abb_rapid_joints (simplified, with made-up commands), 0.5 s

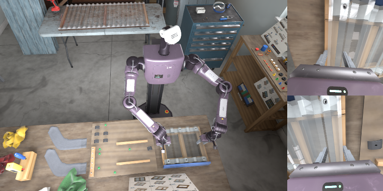R joints 71 11 -89 57 -68 -4 132, 558 -4 50, 0 24 -97, 0 -97 -24, 51. L joints 77 44 -101 63 -63 14 111, 559 294 50, -1 -25 -97, -1 -97 25, 50. Torso joints 790. Base. Camera 1005 -231 1404, -57 6 -82, 8 100 2
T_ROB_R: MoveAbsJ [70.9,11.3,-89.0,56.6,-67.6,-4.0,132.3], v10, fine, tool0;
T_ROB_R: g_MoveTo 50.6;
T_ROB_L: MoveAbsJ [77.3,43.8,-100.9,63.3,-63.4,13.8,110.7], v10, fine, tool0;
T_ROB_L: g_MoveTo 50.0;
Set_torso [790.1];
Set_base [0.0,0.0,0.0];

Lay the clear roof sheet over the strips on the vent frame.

T_ROB_R: MoveAbsJ [71.1,10.3,-89.5,55.3,-68.0,-4.1,132.1], v20, fine, tool0;
T_ROB_R: g_MoveTo 61.6;
T_ROB_L: MoveAbsJ [77.1,43.5,-100.9,63.3,-63.3,13.1,111.0], v10, fine, tool0;
T_ROB_L: g_MoveTo 62.0;
Set_base [0.0,-0.1,0.0];
